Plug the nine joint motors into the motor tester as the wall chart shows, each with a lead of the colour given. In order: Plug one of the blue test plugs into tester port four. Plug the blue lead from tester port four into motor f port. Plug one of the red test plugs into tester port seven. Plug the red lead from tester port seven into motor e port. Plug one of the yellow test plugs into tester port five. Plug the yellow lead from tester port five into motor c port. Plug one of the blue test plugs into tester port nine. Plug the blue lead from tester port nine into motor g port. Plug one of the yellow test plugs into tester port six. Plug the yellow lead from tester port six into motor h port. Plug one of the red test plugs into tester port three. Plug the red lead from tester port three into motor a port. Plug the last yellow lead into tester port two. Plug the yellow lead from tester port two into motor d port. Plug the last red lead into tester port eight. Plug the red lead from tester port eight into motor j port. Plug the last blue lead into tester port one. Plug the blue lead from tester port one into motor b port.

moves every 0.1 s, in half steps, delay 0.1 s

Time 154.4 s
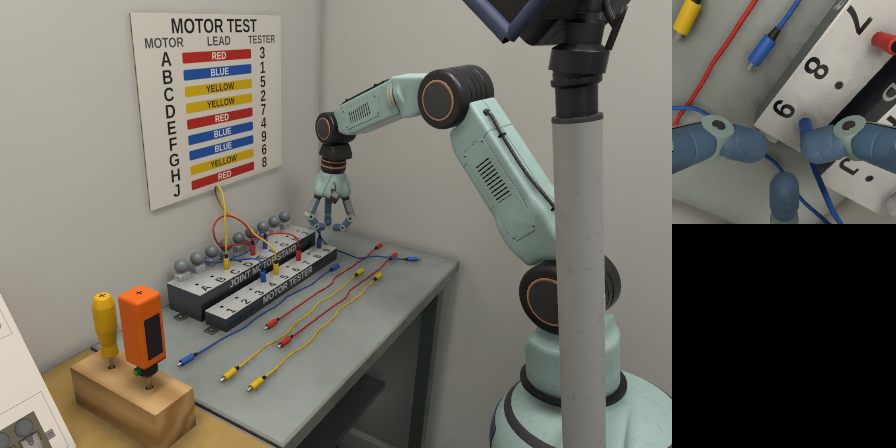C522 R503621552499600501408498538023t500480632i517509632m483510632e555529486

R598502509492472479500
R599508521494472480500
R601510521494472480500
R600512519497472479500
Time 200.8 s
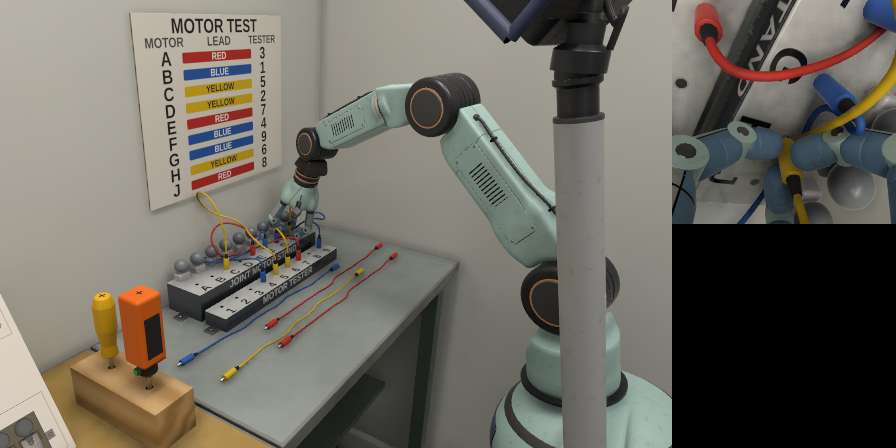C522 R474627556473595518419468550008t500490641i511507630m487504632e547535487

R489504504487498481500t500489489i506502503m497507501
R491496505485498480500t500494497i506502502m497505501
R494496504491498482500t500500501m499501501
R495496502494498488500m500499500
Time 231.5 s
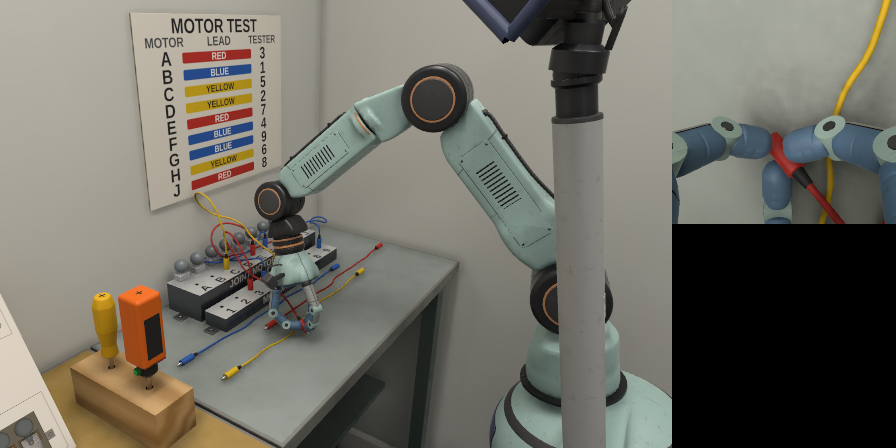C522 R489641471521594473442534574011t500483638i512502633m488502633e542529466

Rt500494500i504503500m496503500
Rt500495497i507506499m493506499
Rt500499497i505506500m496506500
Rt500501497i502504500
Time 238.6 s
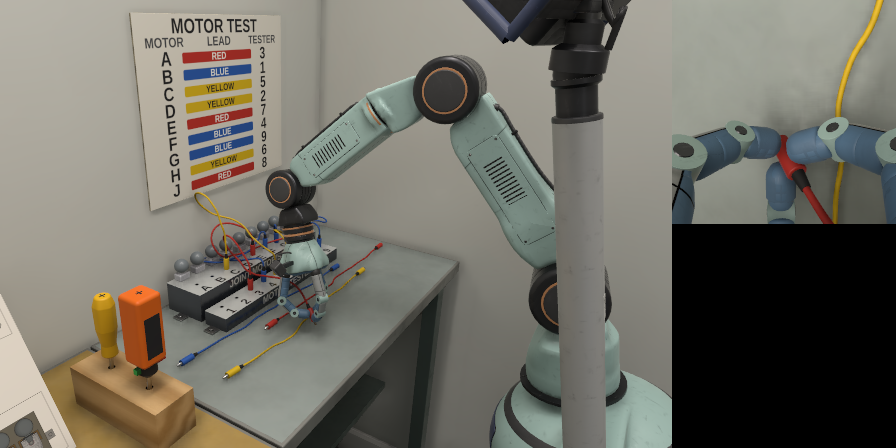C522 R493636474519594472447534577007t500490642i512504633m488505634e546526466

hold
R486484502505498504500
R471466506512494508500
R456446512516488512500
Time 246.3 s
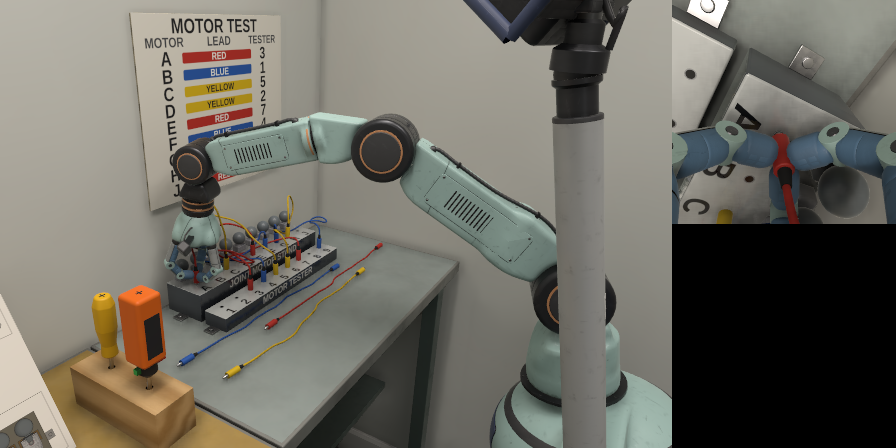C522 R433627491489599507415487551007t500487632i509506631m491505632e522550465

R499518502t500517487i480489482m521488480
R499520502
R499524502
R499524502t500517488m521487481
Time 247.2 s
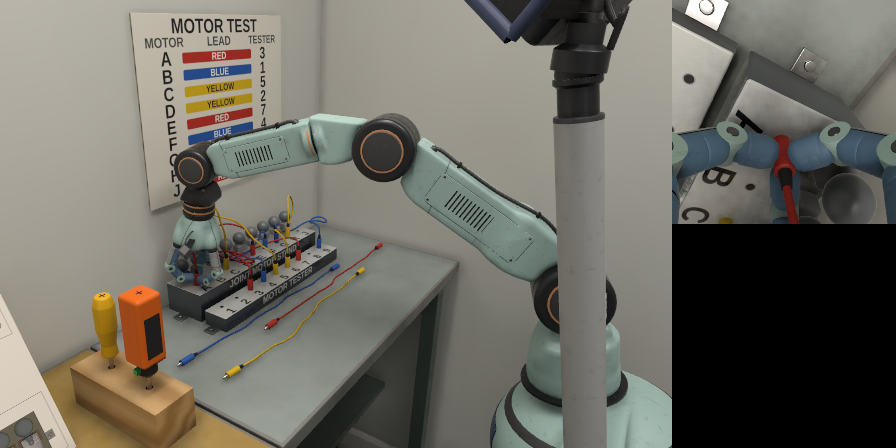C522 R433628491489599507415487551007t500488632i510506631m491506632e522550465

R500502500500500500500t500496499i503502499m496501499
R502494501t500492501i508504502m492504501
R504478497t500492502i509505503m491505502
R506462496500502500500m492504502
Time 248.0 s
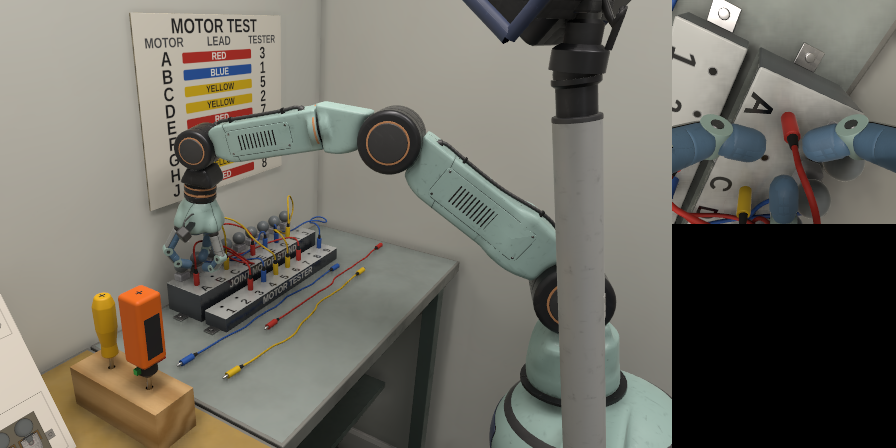C522 R436618489491599506419489558026t500480633i518510632m480511633e525546464

R528464482493534492500m502499499
R532472480493536492500
R538482476492536494500m502499500
R542492473492534494500
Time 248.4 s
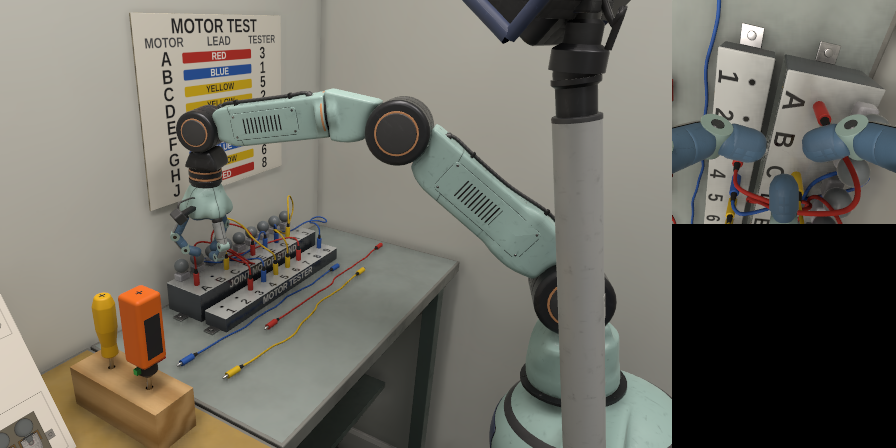C522 R442611485497600503437496577025t500480632i518510632m482511632e527542463

R542496471492534494500
R541500471490534493500
R535504468489534495500
R530506465491534496500
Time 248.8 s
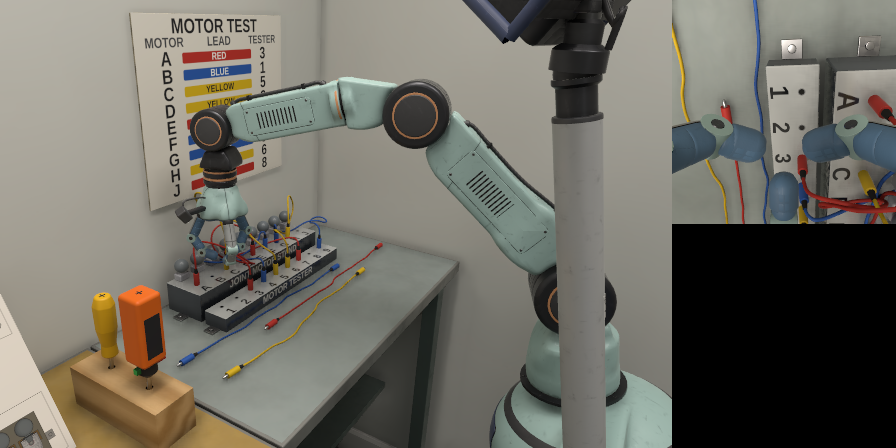C522 R451610479501600496459504591024t500480632i518510632m483510633e534535462

R523512460490536497500
R520514458490536497500
R516518457488534497500
R513520453489534499500
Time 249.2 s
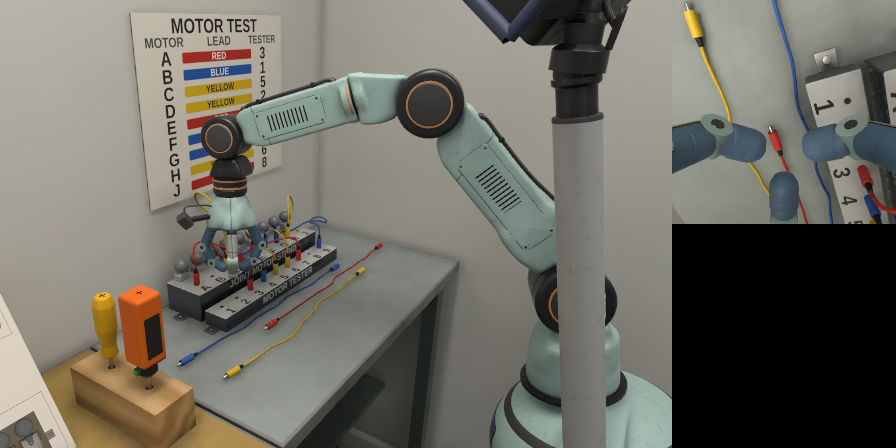C522 R456613470501599489485511598024t500480632i518510632m483510633e538530460

R512522452489534499500
R512520452489534499500
R513520453488534501500
R513522453490534502500
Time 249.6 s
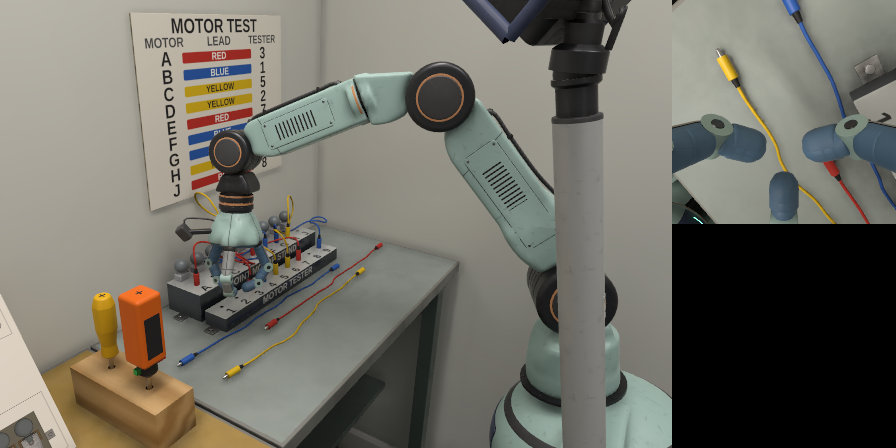C522 R459618458497598480514520597024t500480632i518510632m483510633e542527458

R512522457490534502500
R511528459489536504500
R510532465491534505500
R508536469491534505500
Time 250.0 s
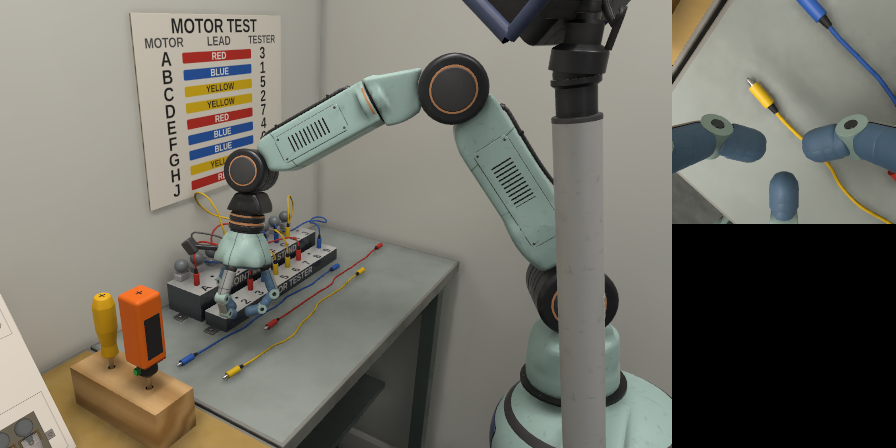C522 R461624450490596476536526590024t500480632i518510632m483510633e545524456

R508540473491532505500
R508538479491528505500
R505528485494522504500
R503518490496514503500
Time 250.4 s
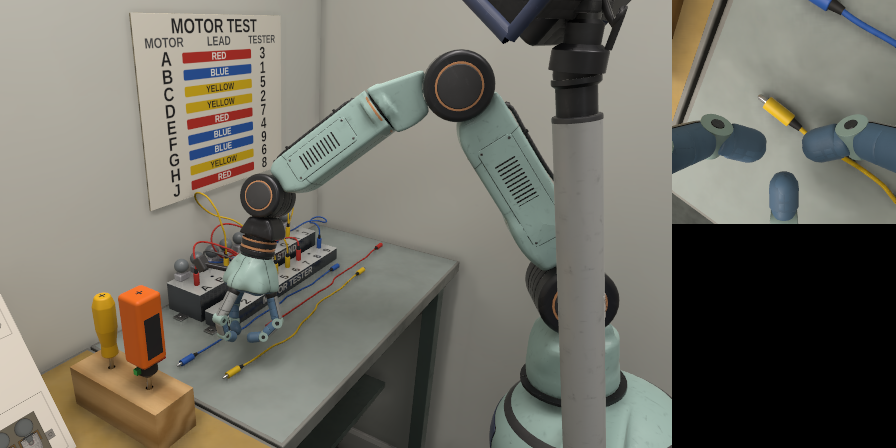C522 R463632444480594473555534576024t500480632i518510632m483510633e546523455

R502508496499506502500
R501502498
hold
hold
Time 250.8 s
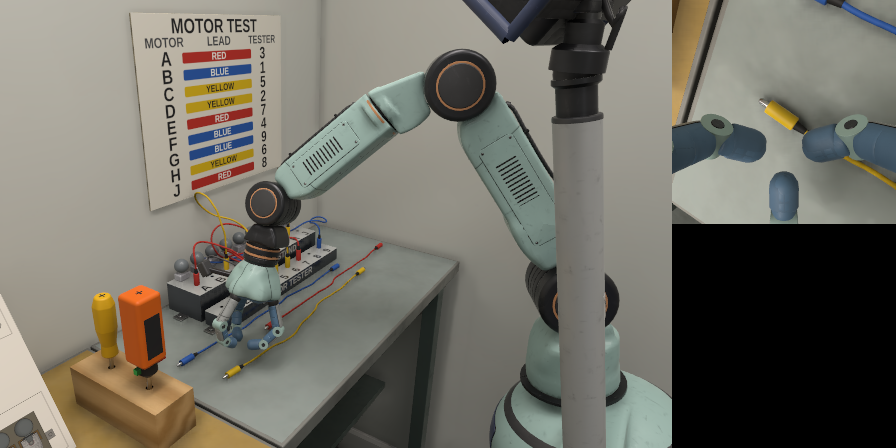C522 R463633443479594473557534575024t500480632i518510632m483510633e547523455

R491520491500498500500
R484540482500496500500
R484544482
R488538488498498499500
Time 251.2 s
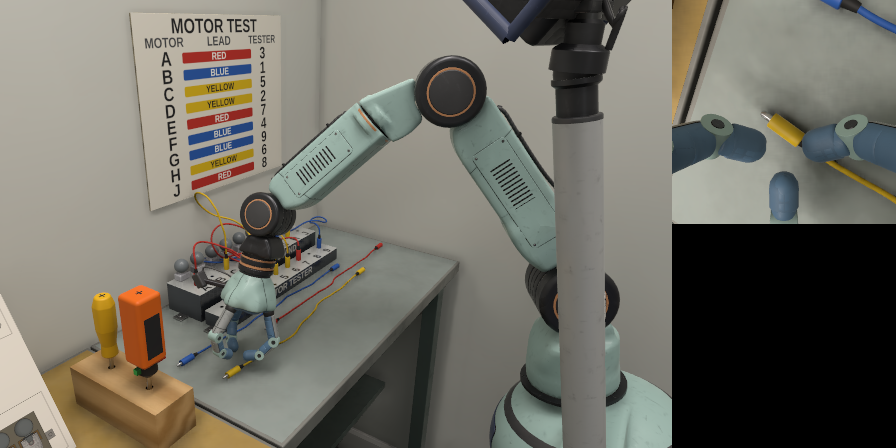C522 R461640440480594473556534576024t500480632i518510632m483510633e542526454

R495530496
R499526497
R500514500
hold
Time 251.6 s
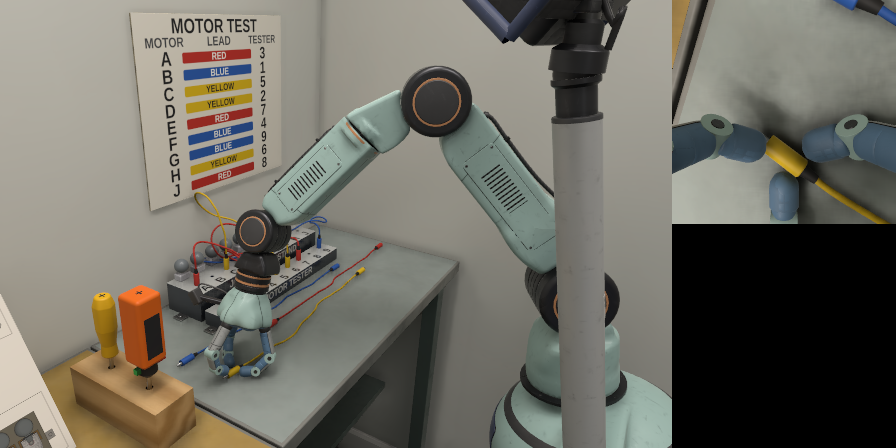C522 R460645439480594472555534576024t500480632i518510632m483510632e538529455

R500502500
Ri500500501
Rt500505500i496498501m504498500
hold
Rt500499500i496498500m504498500
Rt500497500i495498500m504498500
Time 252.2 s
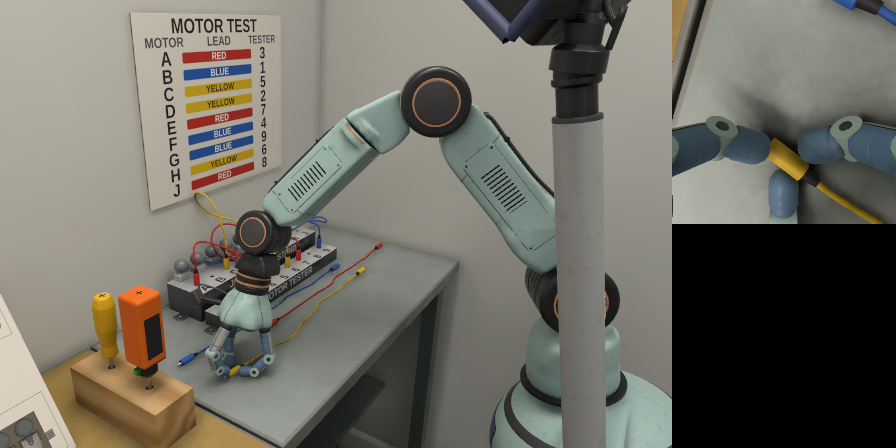C522 R460645439480594472555535576017t500483632i515508633m485508633e538529455

Ri495498500m504498500
Rt500500501i499500500m501500500
Rt500506497i493497495m507497495
Rt500512493i486493488m514493488
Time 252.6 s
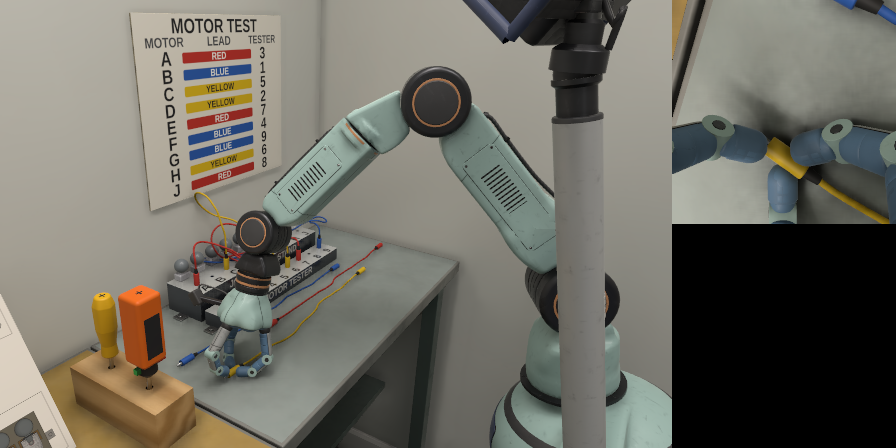C522 R460645439480594472555535576015t500481633i512506633m488506633e538529455

Rt500515490i482490483m519490483
Rt500512492i482491484
Ri483491485
Rm518491485
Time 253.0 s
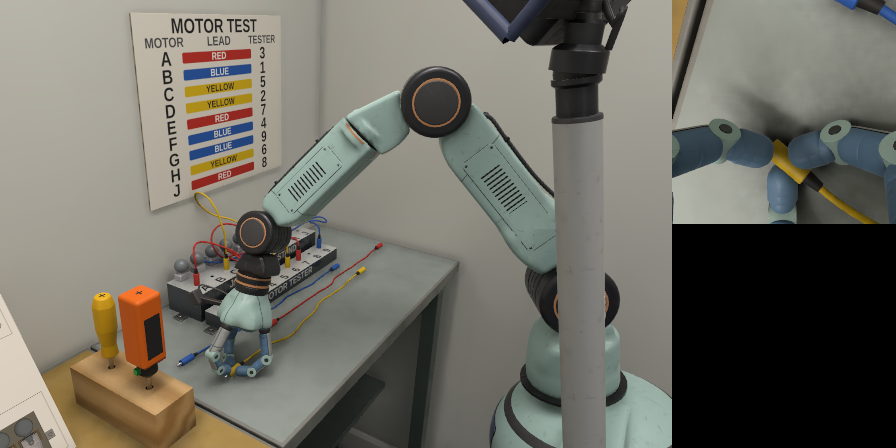C522 R460645439480594472555535576011t500484631i511505631m489505631e538529455

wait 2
R502500501
R501490503
R504478506
R512462517
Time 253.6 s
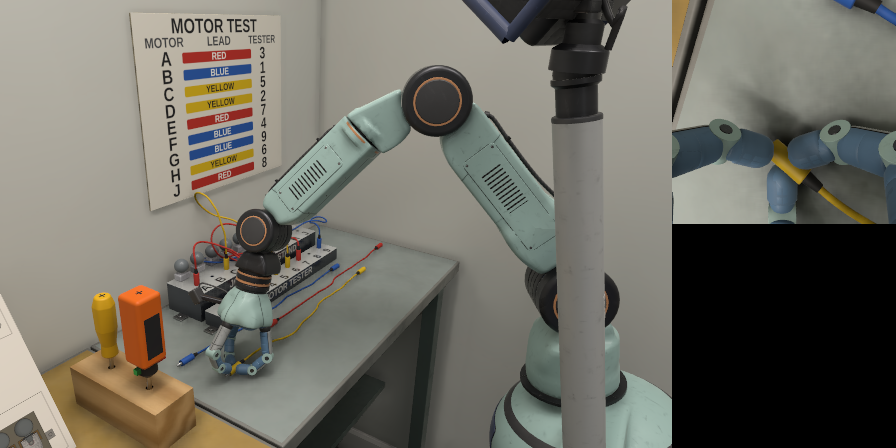C522 R460644440480594472555535576010t500484631i511505631m489505631e539529455

R519452525
R514466518
hold
hold
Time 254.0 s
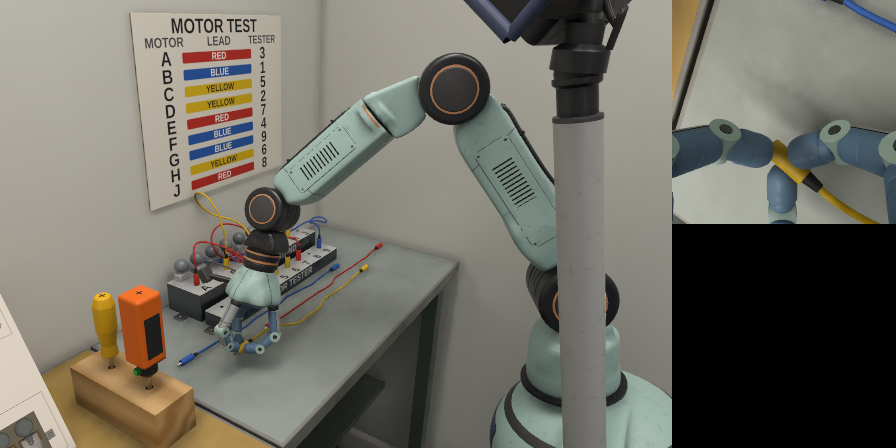C522 R463636444480594472555535576010t500484631i511505631m489505631e545524456

hold
hold
Rt500505505i482492486m519492485
Rt500507506i488494491m512495491
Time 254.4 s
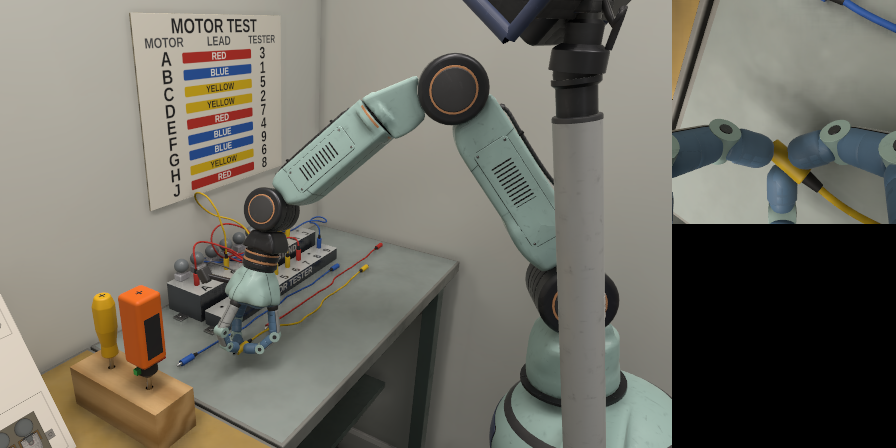C522 R463636443480594472555535576010t500484631i511505631m489505631e545524456

Ri487495491
Rt500506501m513497491
Rt500505501
Rt500506501i486497490
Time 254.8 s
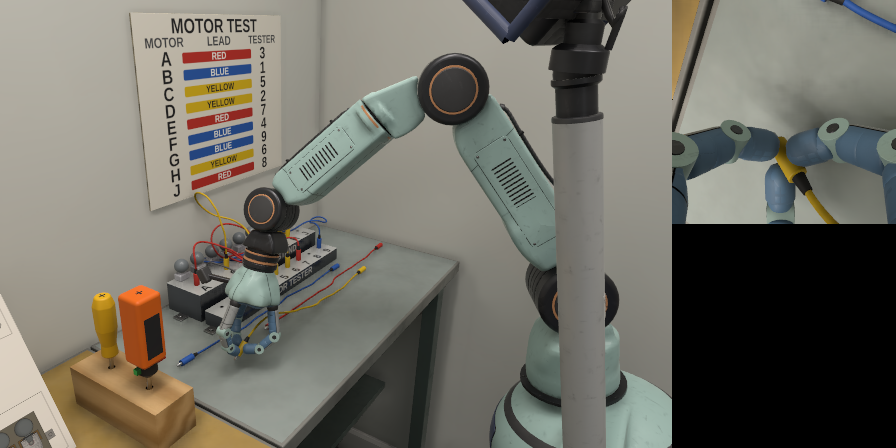C522 R463636443480594472555535576008t500488639i511504632m488504632e544524456

Rt500506501i489497492m512497492
hold
hold
hold
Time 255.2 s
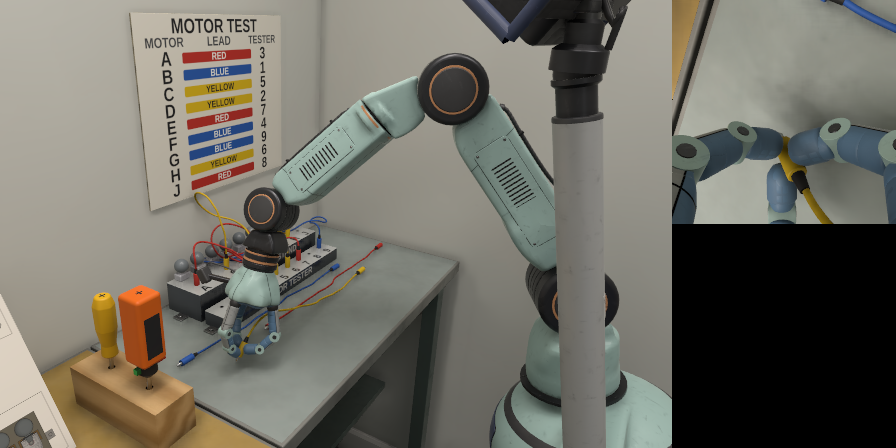C522 R463636443480594472555535576007t500491641i512505632m488506633e544524456

hold
hold
hold
hold
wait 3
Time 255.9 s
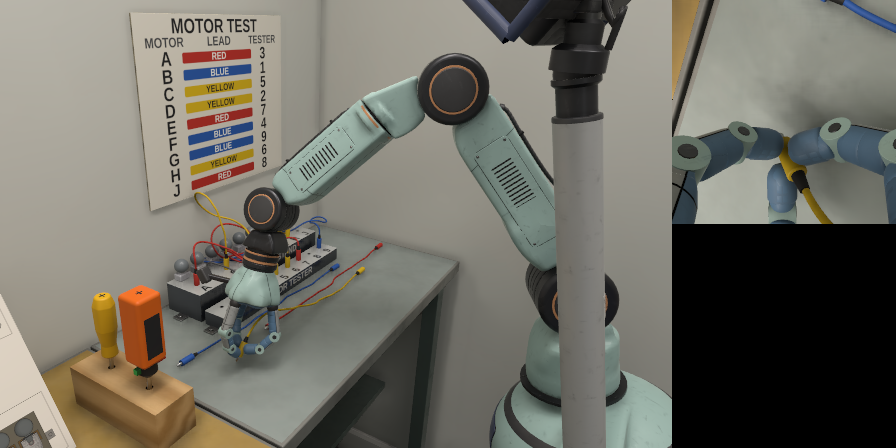C522 R463636443480594472555535576007t500491641i512505632m488506633e544524456

R500494504503496499500
R503488508503492499500
R505482513505488498500
R507478519506482496500
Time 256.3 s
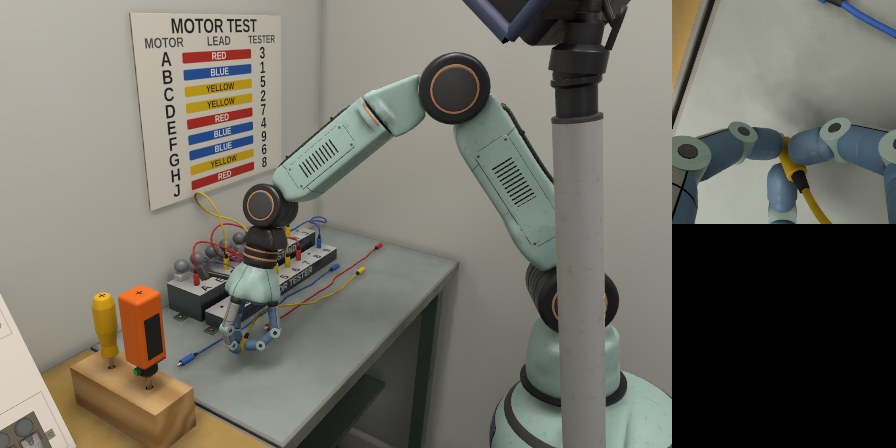C522 R463635445481594473552533578007t500491641i512505632m488506633e545524456

R508468524510476494500
R510458531512470493500
R512454535514466493500
R514452536513466495500
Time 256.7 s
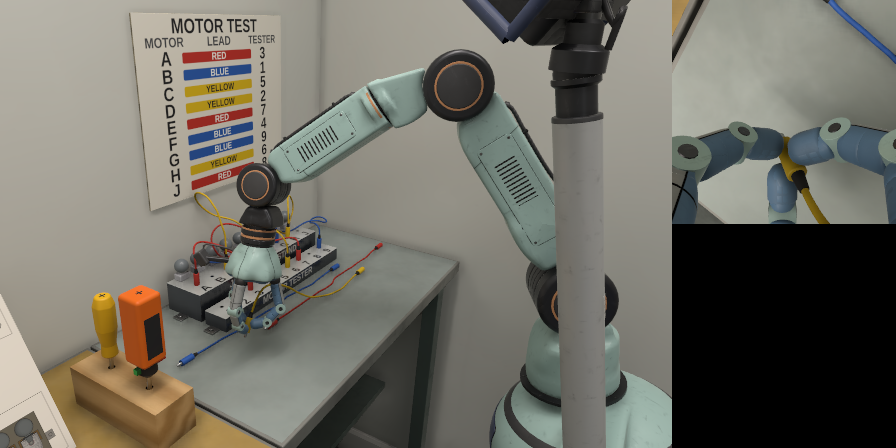C522 R466627451490597477537525590007t500491641i512505632m488506633e547523456

R512452535515466496500
R512454535515466496500
R512454535515466496500
R512456535514466498500
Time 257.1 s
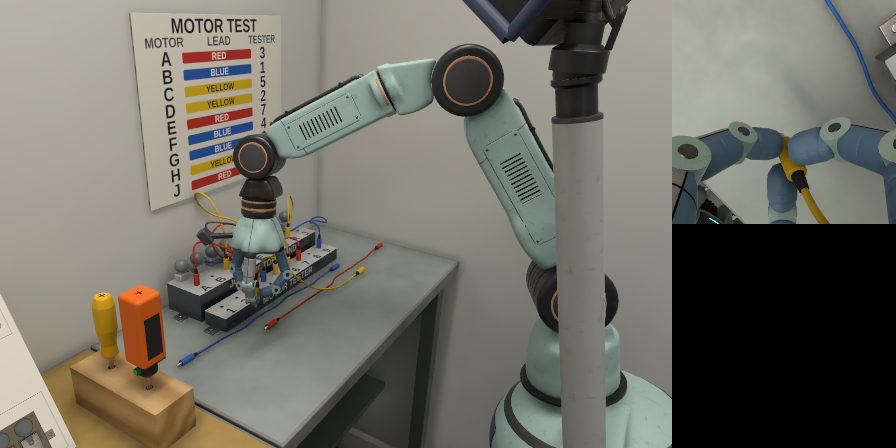C522 R469615460498599488509512599007t500491642i512505632m488506633e550521456

R513456533516466499500
R513454533515466501500
R512454535515466501500
R510460536516466503500
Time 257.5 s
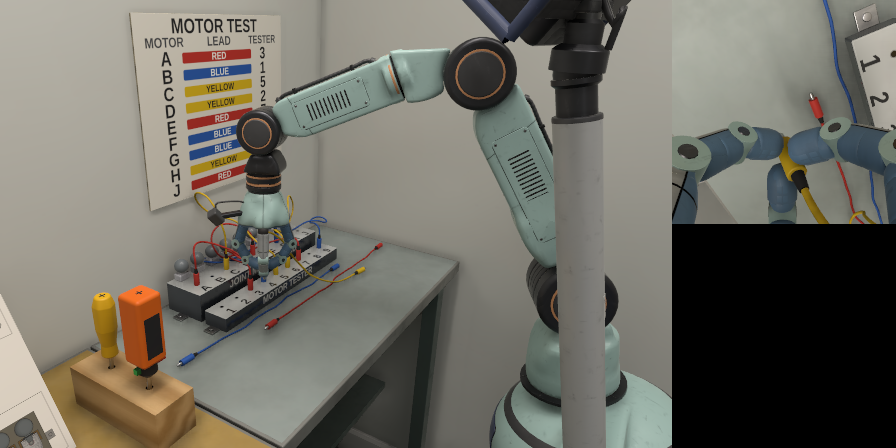C522 R472605468499600499483501599007t500491642i512505632m488506633e555518456

R504470533516466503500
R501478531513466504500
R494490531513466504500
R488502530514466507500
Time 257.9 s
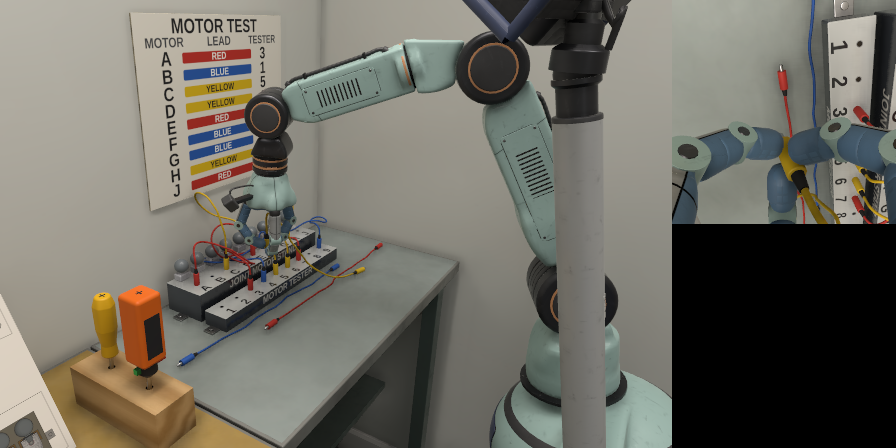C522 R472600474495600508462491592007t500491642i512505632m488506633e558516456

R480514528514466507500
R475522528514466509500
R469530527513468511500
R467536527511468510500
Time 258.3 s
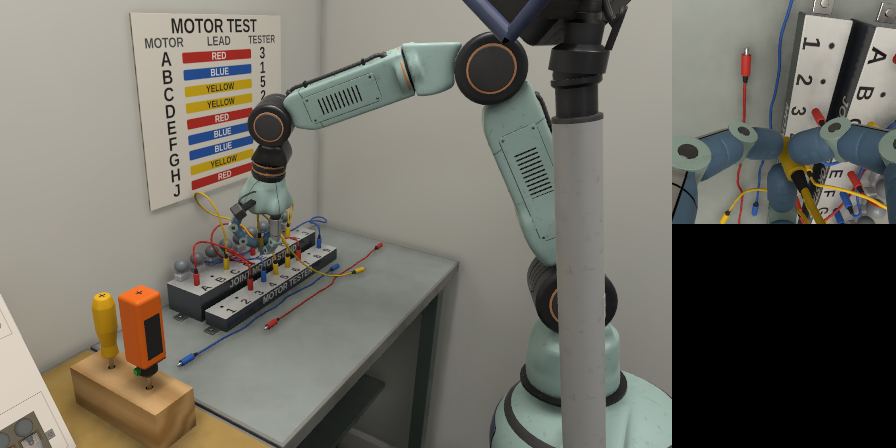C522 R467604481486598515440480578007t500491642i512505632m488506633e558517456

R467540528511466510500
R467540528510466511500
R468542525509468513500
R472542522507474512500
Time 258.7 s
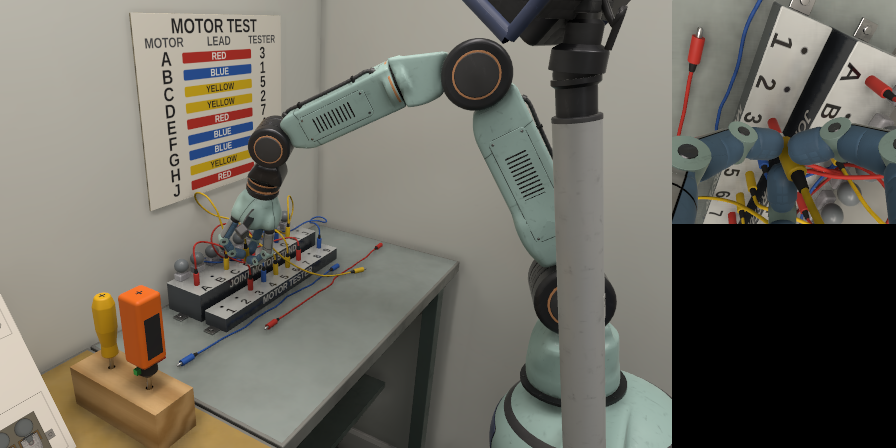C522 R459613487475595518425469558007t500491642i512505632m488506633e554519458

R478546518505482509500
R485548513503490504500
R490544506501496503500
R491536505
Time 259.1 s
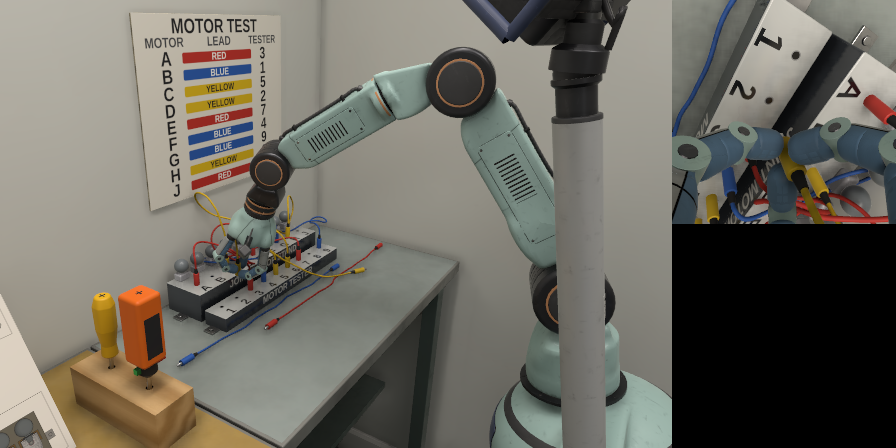C522 R455623490468593517420464548007t500491642i512505632m488506633e549522460

R496522503
R500506500500500500500
R500500500
hold
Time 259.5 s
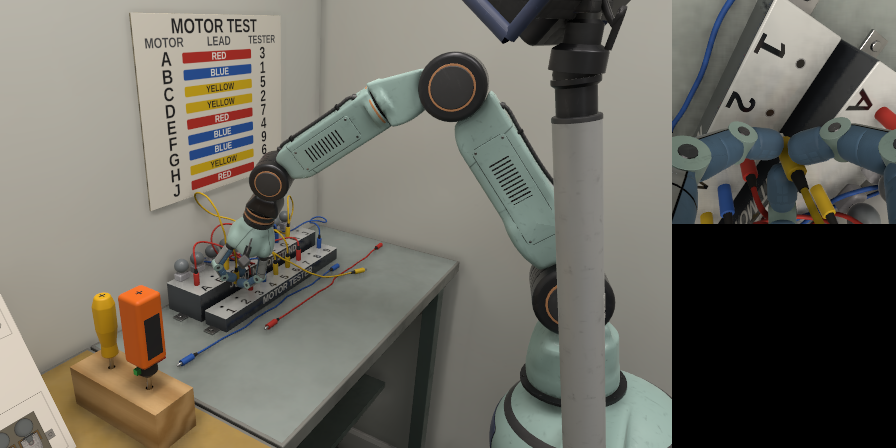C522 R454627491468593517420464548007t500491642i512505632m488506633e547524461

R500502500
R500512500498500499500
R499524502495500496500
R496526503
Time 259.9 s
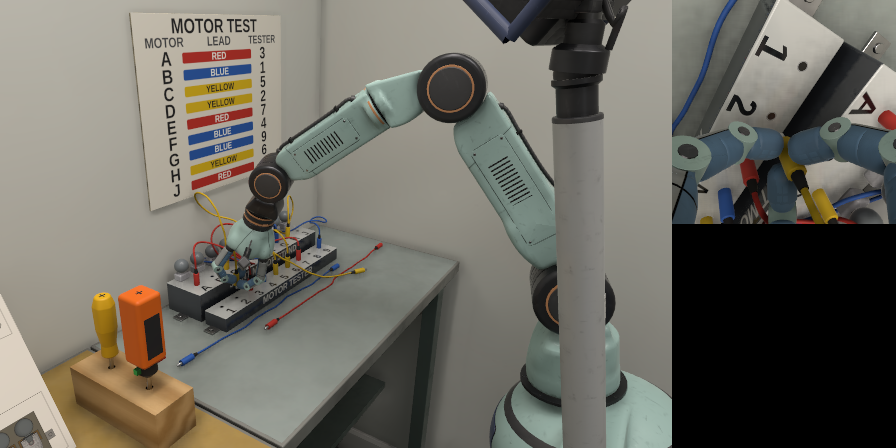C522 R454629491469594516420466548007t500491642i512505632m488506633e545525462

R499522502
hold
R500506500
hold
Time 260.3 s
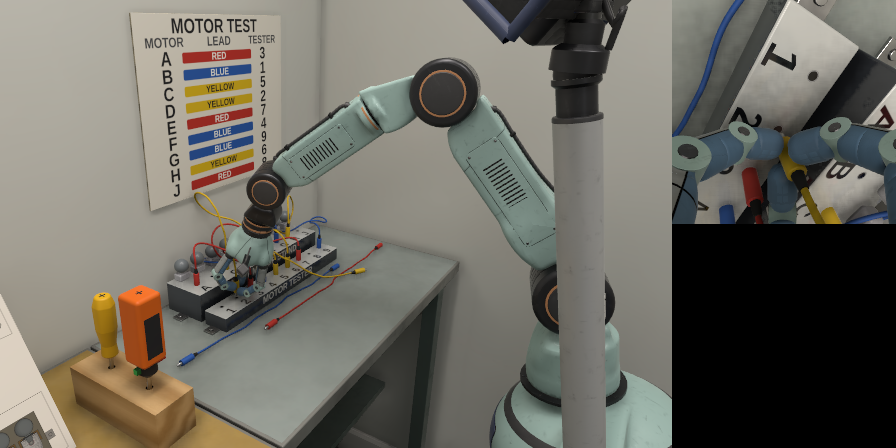C522 R454632491470594515419466548007t500491642i512505632m488506633e544526462

R500502500
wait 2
R500504500
R502506501
R502508501
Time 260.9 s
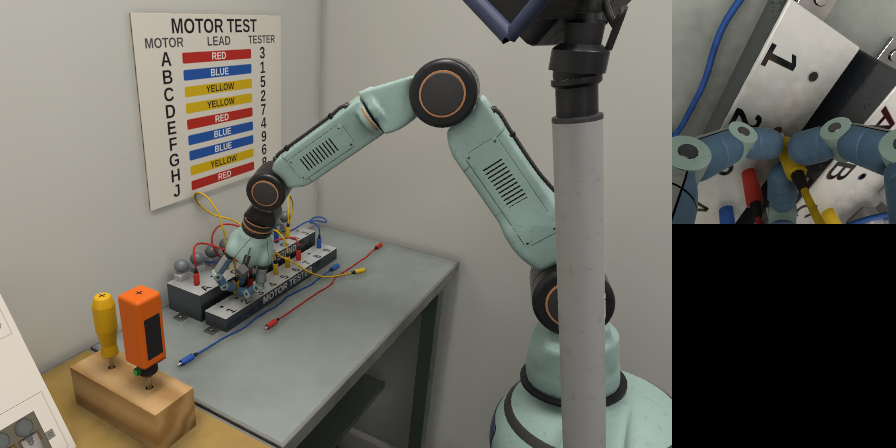C522 R454632491470594515419466548007t500491642i512505632m488506633e544527462

R500508500
R500508500
R500510500
R500512500498502499500
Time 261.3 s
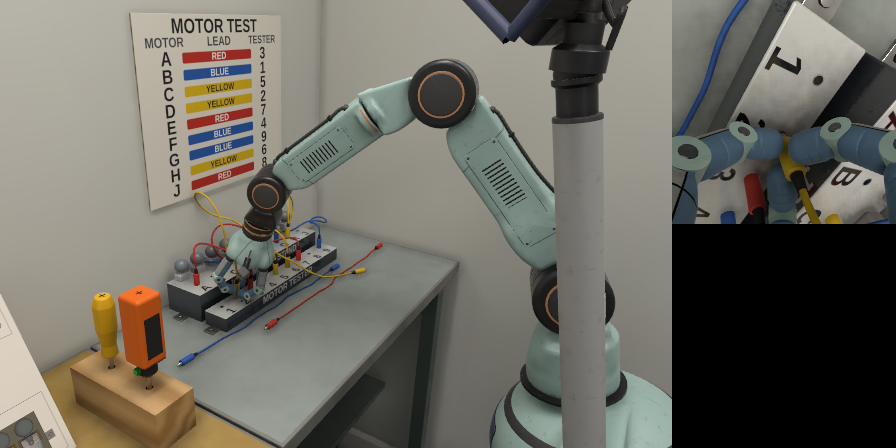C522 R454633491470594516419466548007t500491642i512505632m488506633e543527462

R500512500
R500514500498500499500
R500516500
hold
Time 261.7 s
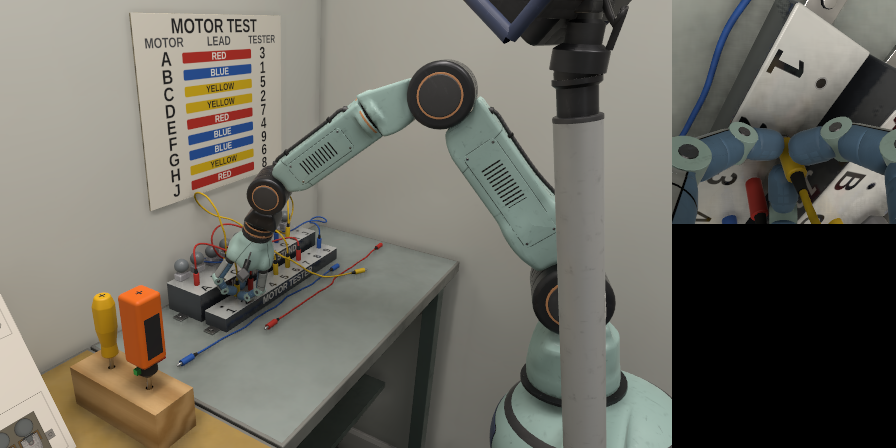C522 R454635491470594515419466549007t500491641i513505632m489506632e543527463

hold
R499512502
hold
R499512502497500496500t500498493i498502501m501500501
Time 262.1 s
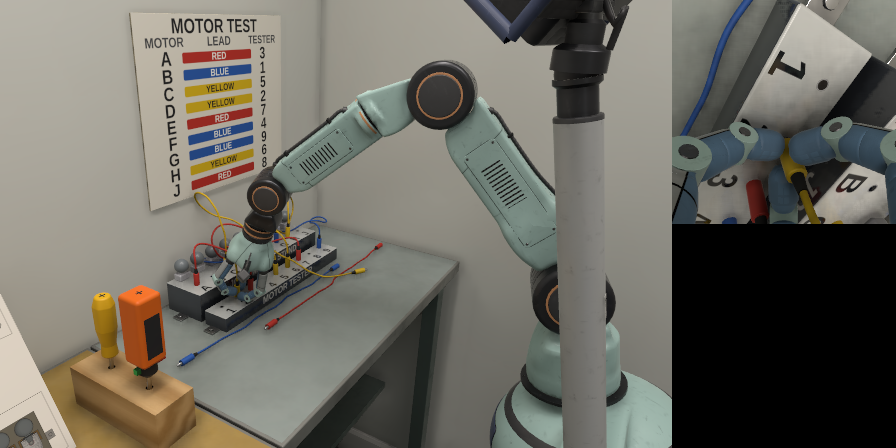C522 R454635491470594515419466549007t500491641i513505632m489506632e543527463

R496508503495500491500t500488491i503505501m496503501
R494504504493502488500t500487490i503505501m495503501
R491498505489502481500t500493496i503504500m495503500
R490492506487502476500t500501500i501501500
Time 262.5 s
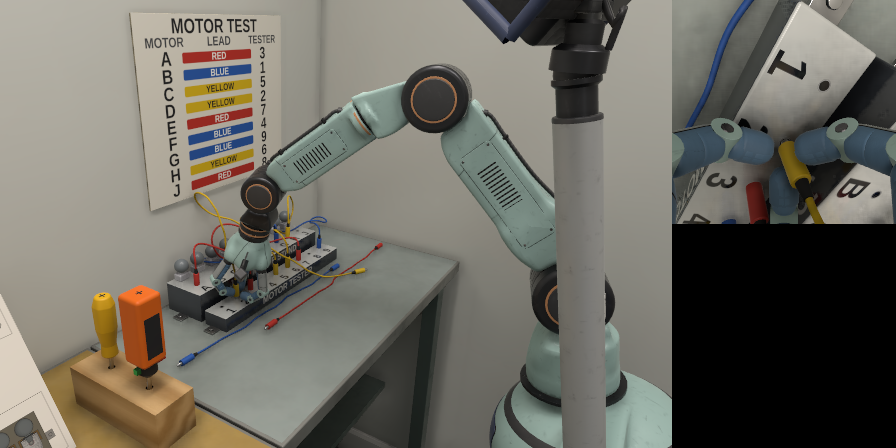C522 R454635491475596513418472550018t500482632i514509633m486508633e540529463

R491492505489500481500i500499500
R495494502493500488500
Rt500500501
hold
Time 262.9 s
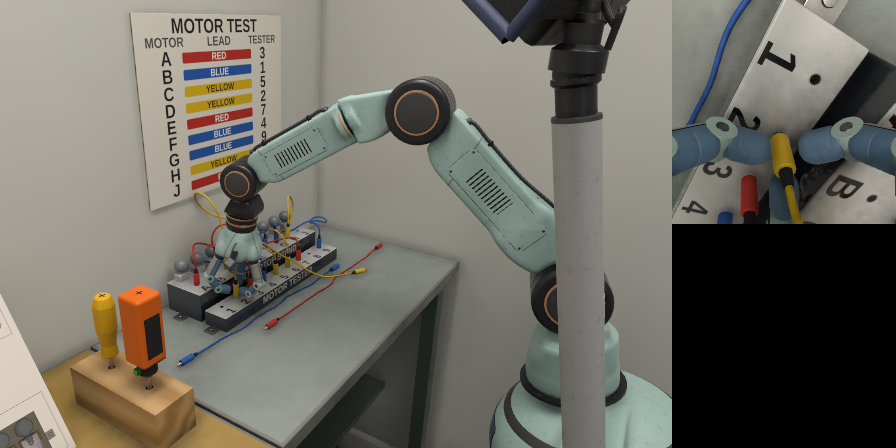C522 R452634492490599506416488552020t500483632i515509633m483510633e535535465

Rm500500501
Rm501500501
Rt500505500i495497500m504498500
Rm505497500
Rt500505500i495497500m505497500
Rt500504500i495497500m505497500
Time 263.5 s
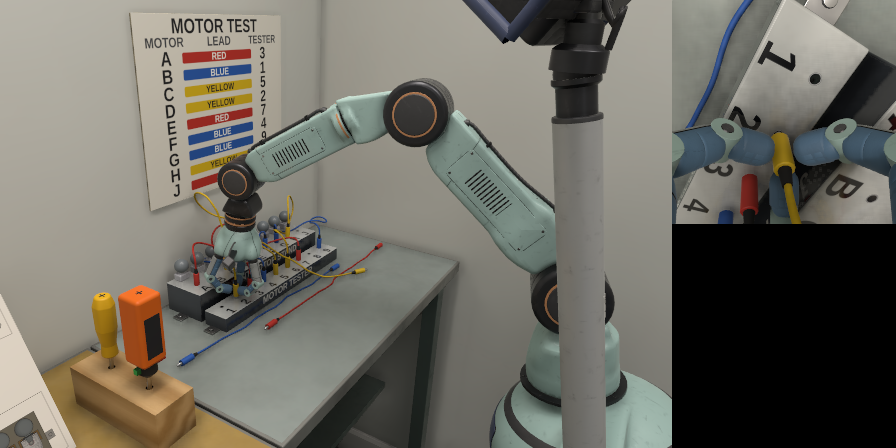C522 R452634492490599506415488552013t500486633i512507633m486508633e535535465

Rt500499499i499500499m505497499
Rt500501499i498499498m502499498
R499502502t500508495i490494492m510494492
Rt500513491i483490486m516491486
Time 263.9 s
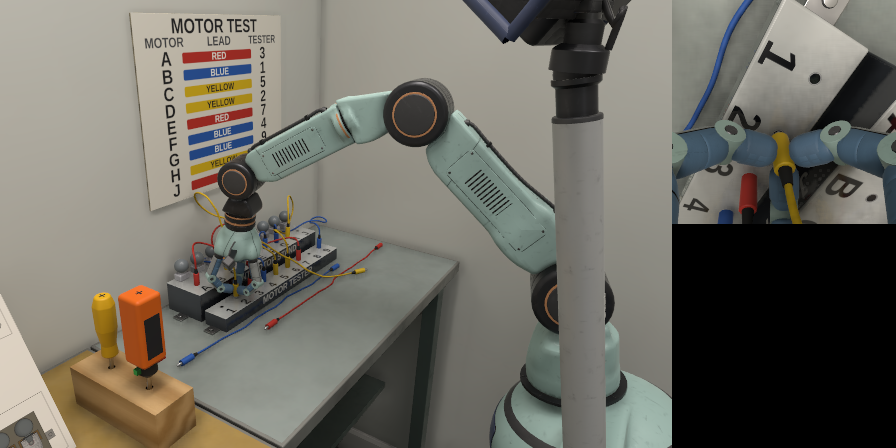C522 R452634492490599506415488552009t500487633i511506633m489506634e535535465

Rt500513491i483490486m516490486
Rt500515490i482489484m518490484
R497500501t500516488i480489482m519489482
Rt500518487i478488480m521488480
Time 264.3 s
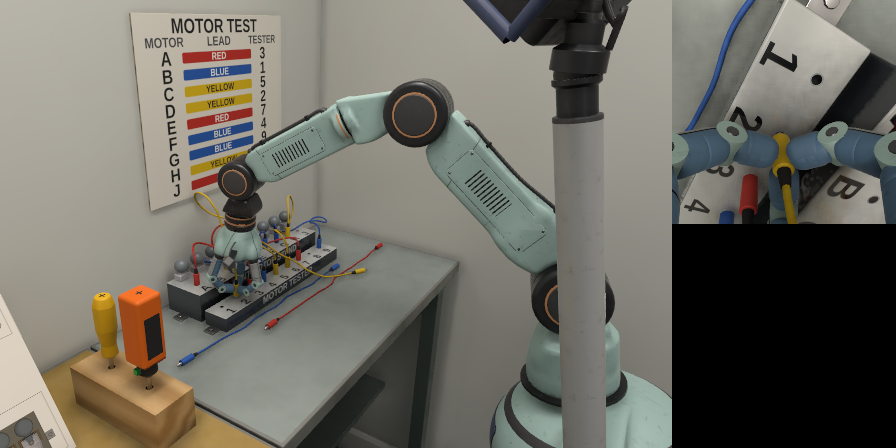C522 R453634492490599506415488552006t500488633i509505632m491505632e535535465

hold
R497504501
R497508501
R499512502
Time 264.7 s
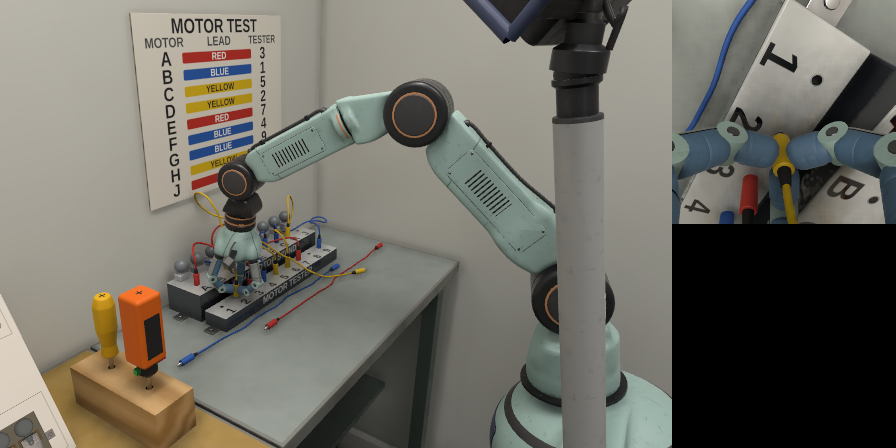C522 R453634492490599506415488552006t500488633i509505632m491506632e535535465

R499516502
R497518501
R497520501
R499524502
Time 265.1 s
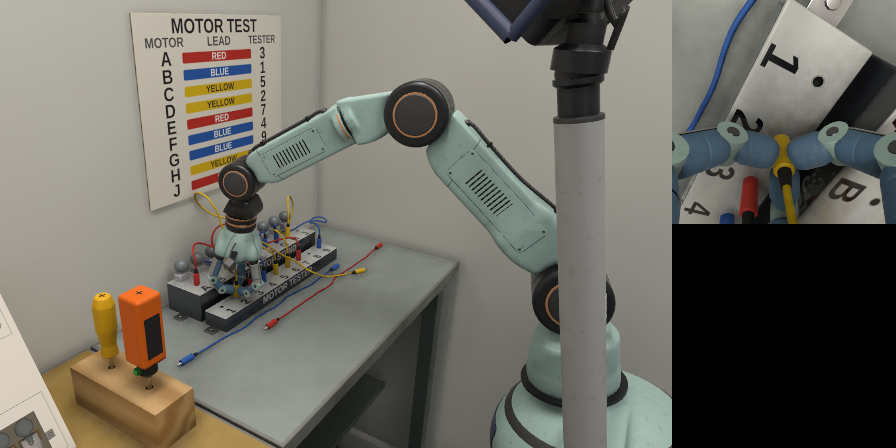C522 R453634492489599506415488552006t500488632i509506632m491506632e535535465

R499524502
hold
hold
R499514502t500515489i481488482m518489483
R499508502t500506494i491494491m509494491
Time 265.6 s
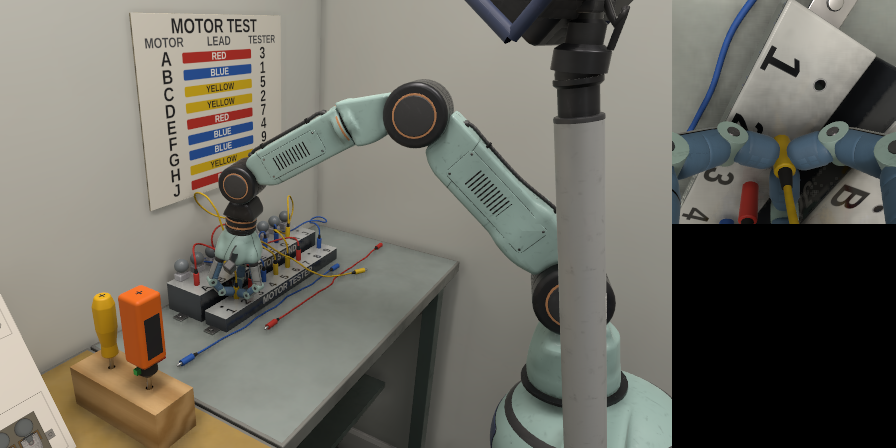C522 R453635492489599506415488552006t500488632i509506632m491506632e534536465

R500502500t500496499i503502498m497501499
R500494500t500492501i508505501m492504501
R503478499t500492502i509505502m491505502
R505464498499498502500t500495501m492505501
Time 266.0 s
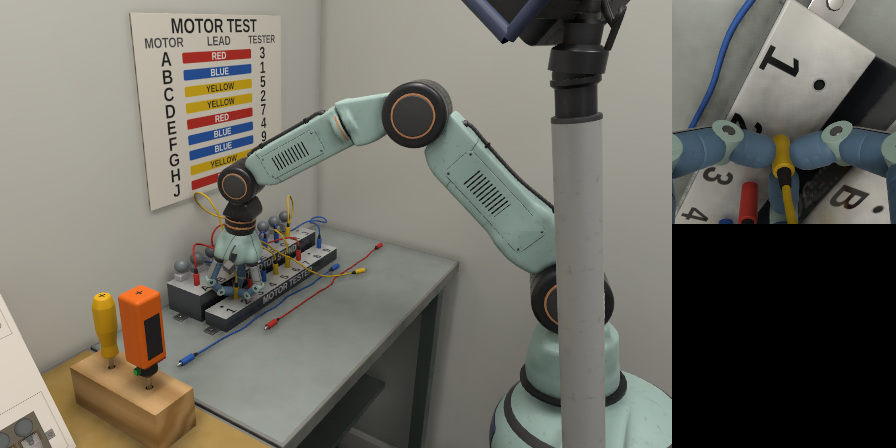C522 R453635492490599506415488552013t500484632i512507631m488507631e534535465

R510456494498496499500t500499500i502501500m495503501
R516454490497492496500m499501500
R532442480497482492500m502499500
R550438473494472488500
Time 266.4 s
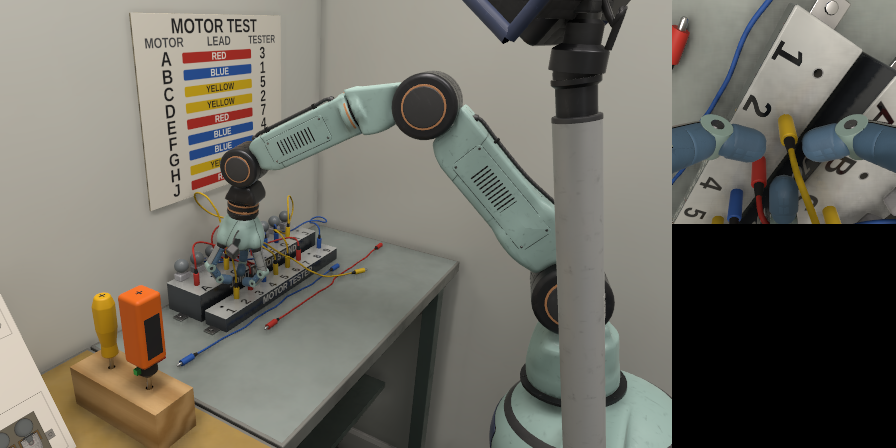C522 R455626490490599505414489549026t500480633i518510632m480511633e538531464

R565458489493468486500
R575484516494466484500
R575502547494468484500
R574508568496468485500
